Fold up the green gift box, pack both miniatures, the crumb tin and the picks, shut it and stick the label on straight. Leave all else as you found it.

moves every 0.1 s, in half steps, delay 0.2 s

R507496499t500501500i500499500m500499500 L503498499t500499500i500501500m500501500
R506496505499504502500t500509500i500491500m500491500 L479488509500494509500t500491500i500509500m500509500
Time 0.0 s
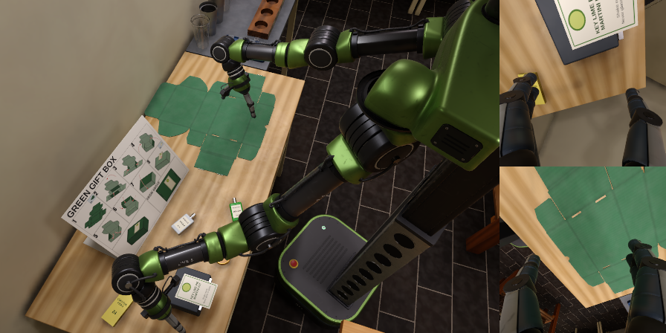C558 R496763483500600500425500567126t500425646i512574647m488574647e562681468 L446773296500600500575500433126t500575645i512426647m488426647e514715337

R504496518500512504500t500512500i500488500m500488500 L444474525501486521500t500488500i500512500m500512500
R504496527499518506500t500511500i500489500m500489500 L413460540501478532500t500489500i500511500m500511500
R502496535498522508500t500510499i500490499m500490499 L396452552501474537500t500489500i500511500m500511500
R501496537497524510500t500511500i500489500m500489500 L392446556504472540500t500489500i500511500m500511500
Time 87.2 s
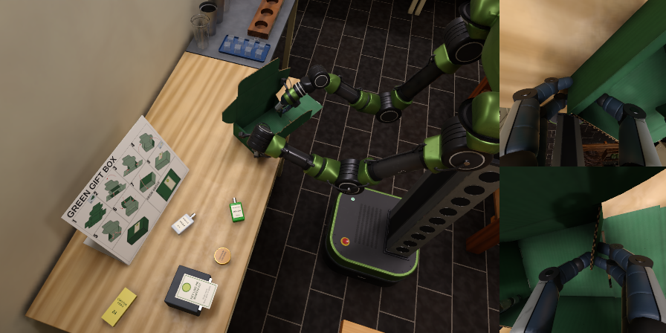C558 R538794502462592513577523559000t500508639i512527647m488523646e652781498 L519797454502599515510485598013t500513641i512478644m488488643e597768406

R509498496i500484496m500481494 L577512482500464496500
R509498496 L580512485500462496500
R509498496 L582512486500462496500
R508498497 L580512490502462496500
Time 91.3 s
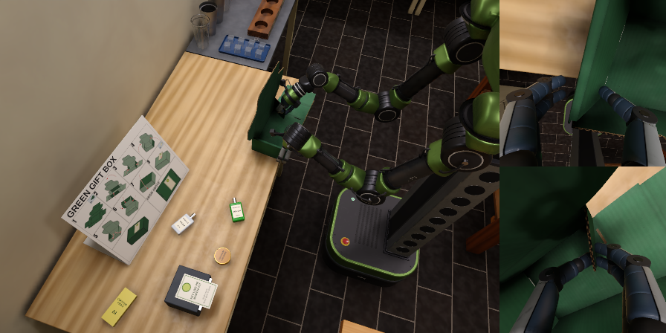C558 R541795501470595511579518559000t500509638i512524646m488525646e650780498 L541796449484598506526499596049t500533645i512467647m488467646e618780402

Lt500500501
R503510499 Lt500498500i500501500m500501500
R502514501 Lt500494499i500504499m500504499
R502518501
R502520501 Li500504500m500504500
R502522501 L490500506500508504500t500495499i500503500m500503500
L473500517502520513500t500502501i500500501m500499501
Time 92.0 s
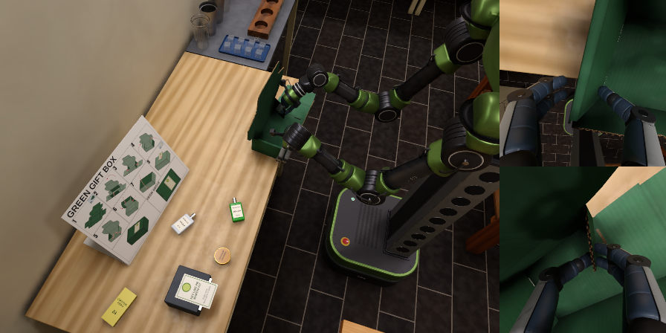C558 R540795501470595511579518559000t500509638i512524646m488525646e650780498 L541796449484598506527499596044t500530645i512470646m488470646e618780402

Rt500510494i500484494m500480494 L454500528507526522500
L442504533509522530500
L437506535512514533500i500499500
Rt500513492i500487496m500483496 L436508532513508536500
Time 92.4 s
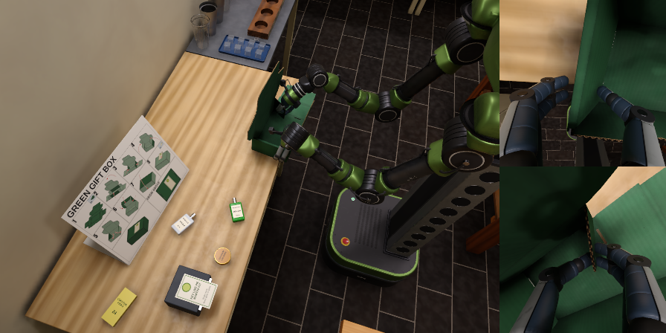C558 R540795501470595512579518559000t500509638i512523646m488525646e650780498 L538796451479597508534499594043t500531645i512471646m488471646e616779403

R504518500 L436508532515502537500
L436510532512500538500
L446508526510498532500
L467506516
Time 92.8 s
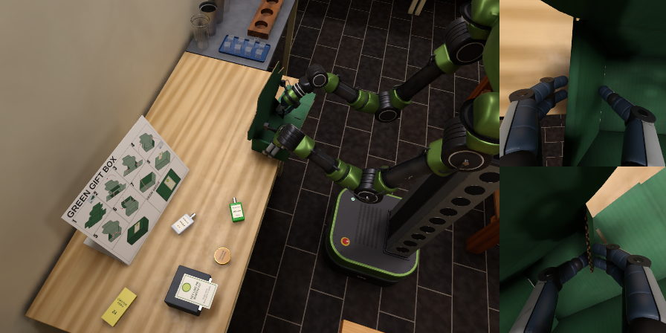C558 R540796501470595511579518559000t500506640i512521645m488522644e650780498 L527797457462591517540500592045t500532646i512470647m488470647e616779403

Lt500499500
hold
Lt500498500
hold
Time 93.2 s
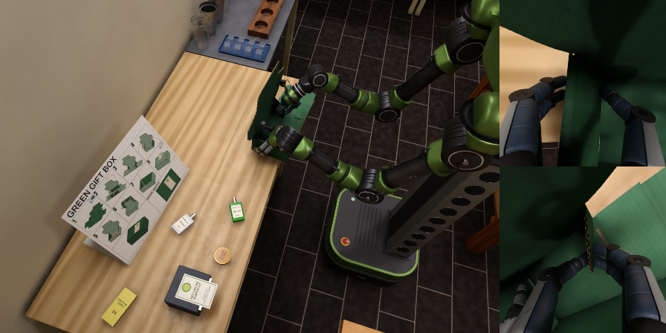C558 R540796501470595511579518559000t500506641i512521645m488522645e650780498 L520798460450584520539502592045t500532646i512470647m488470647e617779403

L498500499t500499500i500504500m500504500
R503516499 L496504503i500505500m500505500
R503514499 L494508503497500501500i500505500m500505500
R503512499 L495512502494498503500i500505500m500505500
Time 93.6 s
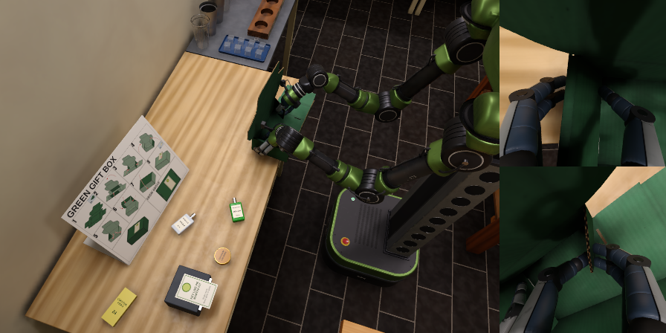C558 R540796501470595511579518559000t500506641i512521645m488522645e650780498 L520798460449584520539502592044t500532646i512470647m488470647e617779403

R503510499 L494512499494496503500i500505500m500505500
R503506499 L497510496494496503500i500505500m500505500
L497506494i500505500m500505500
R503506499 L498504495500502500500i500505500m500505500
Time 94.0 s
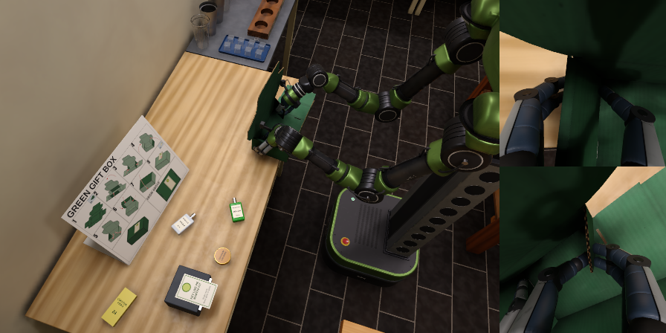C558 R540795501470595511579518559000t500506641i512521645m488522645e650780498 L519799461448584518539504592038t500532646i512476647m488477647e617779404

L499500493505504498500i500505500m500505500
L499498493509508496500i500505500m500505500
R503506499 L499498493513508493500t500495499i500503499m500503499
L501496494514510494500t500484496i500508497m500508497
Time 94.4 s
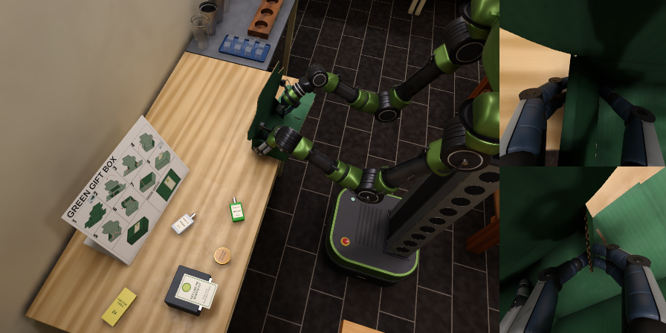C558 R540795501470595511579518559000t500506641i512521645m488522645e650780498 L518800460448584518539505592034t500532646i512481647m488482647e617779404

L501496494514510494500t500475492i500514494m500514494
L499494493514510494500t500476491i500516493m500516493
L499492493514510494500t500480493i500519493m500519493
L499492493514510494500i500518493m500518493
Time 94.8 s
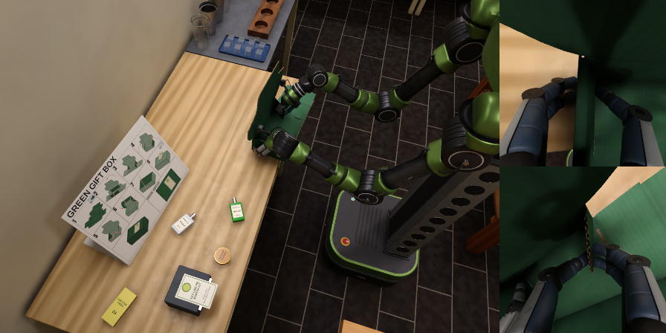C558 R540795501470595511579518559000t500506641i512521645m488522645e650780498 L518800459452584526543497590021t500524644i512485646m488486646e616779402

L501494494514510494500i500516494
L500494496514510494500
L502494496512508495500t500483493i500515494m500515494
hold
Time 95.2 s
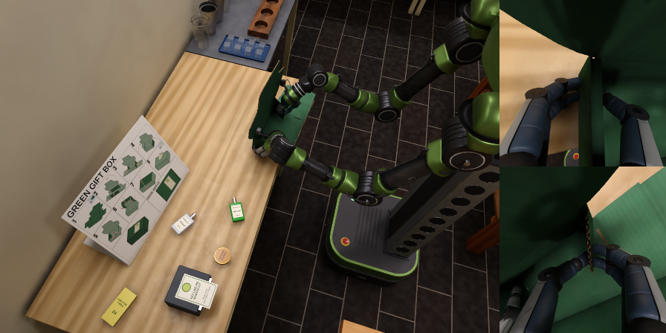C558 R540795501470595511579518559000t500506641i512521645m488521645e650780498 L517799458456583535548488587012t500519643i512491644m488491644e614778400

Lt500486495i500513495m500514495
L502494501503502499500
Lt500485494
Li500513494
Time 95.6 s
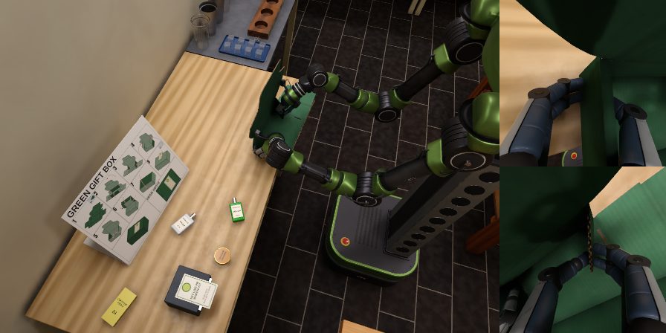C558 R540795501470595511579518559000t500506641i512521645m488521645e650780498 L517799457459582540550483585005t500516642i512494644m488494644e613778400

hold
L504500502499498506500t500489496i500509497m500510496
L505504503498492517500t500493498i500506498m500507498
L505506503498486526500t500495498i500505498m500505498
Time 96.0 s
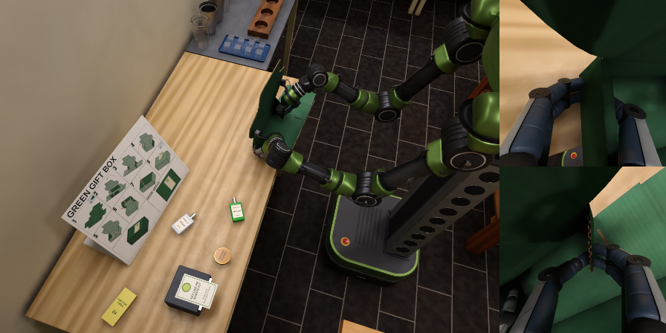C558 R540795501470595511579518559000t500506641i512521645m488521645e650780498 L517799457460582541550483585005t500516643i512494644m488494644e612778400

L506508501497484532500t500497499i500505498m500504498
L506510501496482534500t500498499i500504498m500504498
L506510501496482534500t500499500i500503499
L506512501497486528500t500499500m500503499
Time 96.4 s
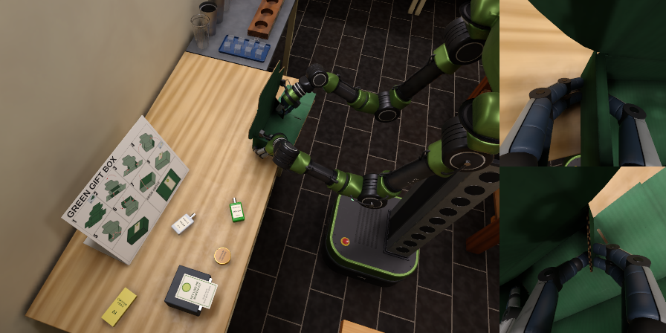C558 R540795501470595511579518559000t500506641i512521645m488521645e650780498 L517800457447576536546491588006t500517643i512493645m488494645e618780399

L504514500t500498500m500504499
L504520500m500503500
L504526502i500502500m500502500
L504528502t500496499
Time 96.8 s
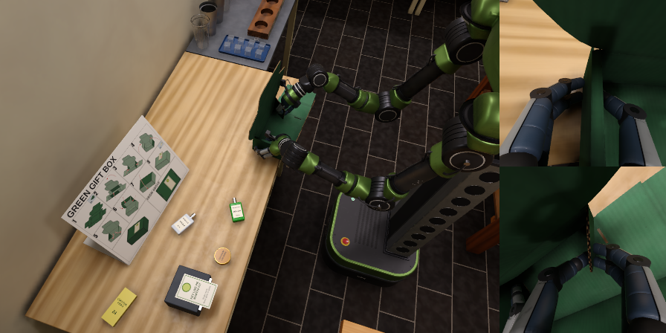C558 R541795501470595511579518559000t500506641i512521645m488521645e650780498 L517800457435569532542497591007t500518644i512494645m488495644e626783398

hold
hold
L504526502500496509500
hold
